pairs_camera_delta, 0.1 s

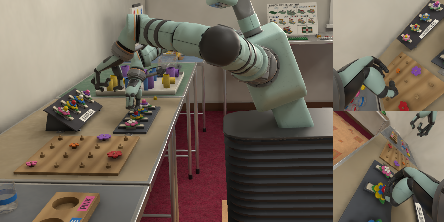R -108 4 1498, 7 97 23, -41 24 -88, 0, tips 15 34 89, 16 42 90, 5 37 62. L -164 -53 1231, 5 96 28, 99 0 -15, 16, tips 14 -20 91, 14 -59 91, 6 -36 63. Base. Camera 453, -4 -96 -28

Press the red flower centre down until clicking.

R: position x=+0 y=+10 z=+3 rotation rx=+0.1 ry=+0.0 rz=-0.2 thumb thumb_x=+3 thumb_y=+19 thumb_z=-13 index index_x=+5 index_y=-18 index_z=-14 middle middle_x=+0 middle_y=+0 middle_z=-3 | L: position x=-1 y=+0 z=+0 rotation rx=+0.0 ry=+0.0 rz=-0.1 grip=+1 thumb thumb_x=+0 thumb_y=+0 thumb_z=+0 index index_x=+0 index_y=+0 index_z=+0 middle middle_x=+0 middle_y=+0 middle_z=+0 | base forward=+0 left=+0 turn_left=+0.0
